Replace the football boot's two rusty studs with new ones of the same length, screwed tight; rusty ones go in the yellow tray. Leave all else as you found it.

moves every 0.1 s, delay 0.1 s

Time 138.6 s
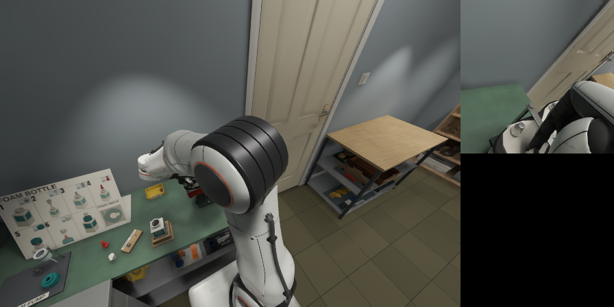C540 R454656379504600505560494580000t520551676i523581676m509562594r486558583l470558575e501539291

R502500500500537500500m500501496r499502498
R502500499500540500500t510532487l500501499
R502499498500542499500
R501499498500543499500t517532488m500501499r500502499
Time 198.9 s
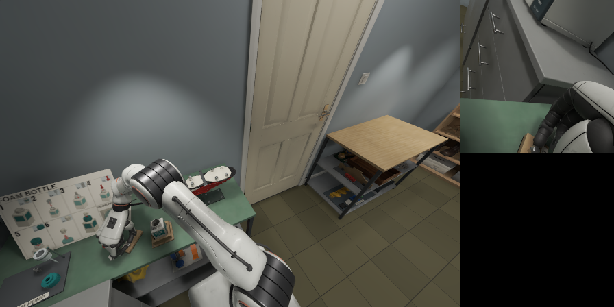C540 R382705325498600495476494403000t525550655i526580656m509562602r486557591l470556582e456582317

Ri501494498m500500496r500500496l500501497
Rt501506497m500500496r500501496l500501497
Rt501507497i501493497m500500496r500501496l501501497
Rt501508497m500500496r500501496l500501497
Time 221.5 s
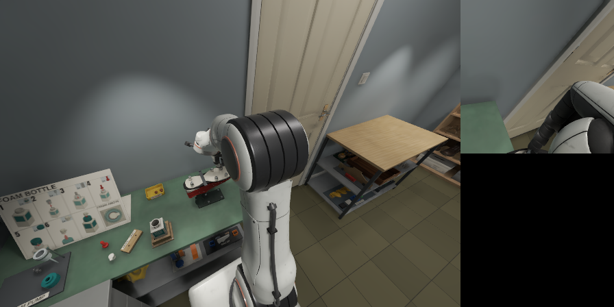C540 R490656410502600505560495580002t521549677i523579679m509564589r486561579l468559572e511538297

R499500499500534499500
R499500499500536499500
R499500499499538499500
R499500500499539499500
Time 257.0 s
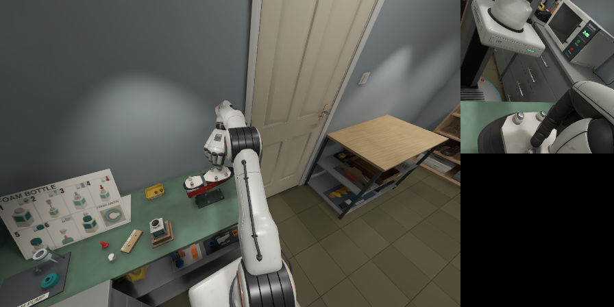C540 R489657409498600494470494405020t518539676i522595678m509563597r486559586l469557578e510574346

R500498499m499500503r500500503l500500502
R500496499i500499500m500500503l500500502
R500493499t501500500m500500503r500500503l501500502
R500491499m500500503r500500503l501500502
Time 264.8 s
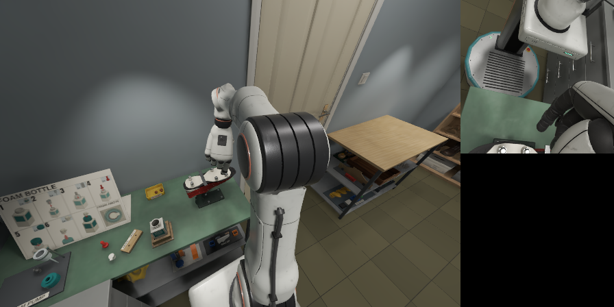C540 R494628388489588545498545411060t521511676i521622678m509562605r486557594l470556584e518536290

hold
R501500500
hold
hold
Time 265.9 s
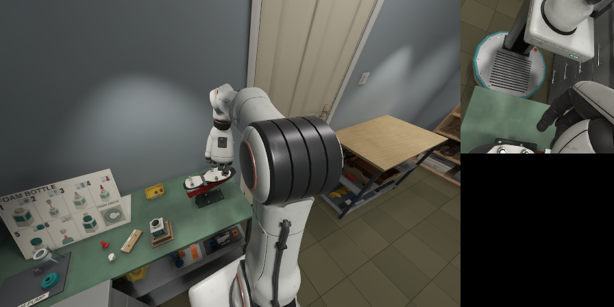C540 R494628387489588546499546411060t521511676i521622678m509562605r486557594l470556584e518536289

done
